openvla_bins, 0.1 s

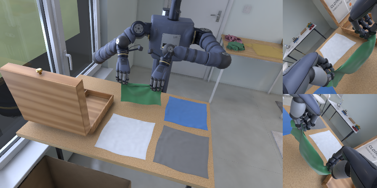R -92 -73 1107, -9 81 58, 16 58 -80, 0, tips 14 50 120, 19 56 126, 3 57 125, -13 50 122, -28 52 109. L 73 -34 1080, -9 81 58, 44 -49 76, 0, tips 16 -41 123, 22 -57 125, 4 -56 125, -13 -51 122, -27 -54 110. Base. Camera 1569, 9 -81 -58

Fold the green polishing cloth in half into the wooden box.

128 128 128 128 129 129 0 128 128 128 128 128 128 128 128 128 128 128 128 128 128 128 127 128 126 128 131 130 0 128 128 128 128 128 128 128 128 128 128 128 128 128 128 128 128 128 128
